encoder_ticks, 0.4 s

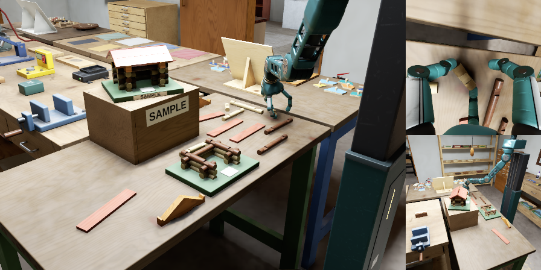R joints 41 28 56 -4 -50 155, 424 -369 23, -26 -22 -94, -92 36 17, 66, tips 0 -43 152, 34 20 152, -36 21 152. Torso joints 824. Base. Camera -366 979 648, 61 -66 -44, -73 -68 1
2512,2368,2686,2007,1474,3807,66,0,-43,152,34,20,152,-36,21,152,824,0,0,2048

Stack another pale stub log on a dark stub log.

2511,2368,2686,2006,1474,3807,48,0,-39,152,30,17,152,-30,17,151,824,0,0,2048
